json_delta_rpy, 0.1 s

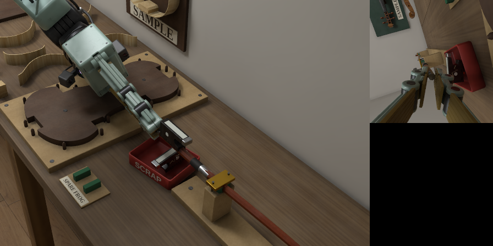R 955 -168 77, -1 -99 -16, 41 14 -90, 14. Camera 548 -731 657, 50 58 -64, 78 -62 5

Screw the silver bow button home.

{"arm": {"position": {"x": -0.1, "y": -0.5, "z": -0.5}, "rotation": {"roll": 0.0, "pitch": 7.5, "yaw": 1.5}, "grip": 0.14}}
